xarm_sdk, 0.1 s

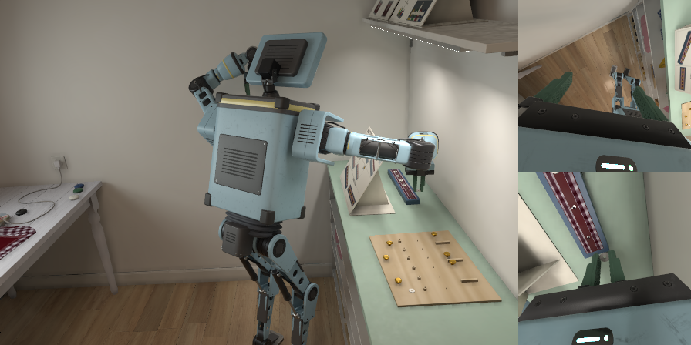R 467 -457 872, -1 0 -100, 49 -87 0, 16. L 380 338 1248, 0 0 -100, 0 -100 0, 110. Base. Camera -1169 -1033 1670, 68 63 -37, 64 -76 -10
right.set_servo_cartesian([467.3, -456.7, 872.3, -179.9, 0.5, 29.2])
right.set_gripper_position(125)
left.set_servo_cartesian([379.6, 338.1, 1248.4, -179.8, -0.3, 0.0])
left.set_gripper_position(850)
base.move(0.0, 0.0, 0.0)

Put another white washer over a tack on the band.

right.set_servo_cartesian([467.0, -457.0, 872.2, -179.9, 0.3, 29.2])
right.set_gripper_position(98)
left.set_servo_cartesian([379.4, 337.6, 1248.5, -179.7, -0.2, 0.0])
base.move(5.9, 8.5, 4.2)
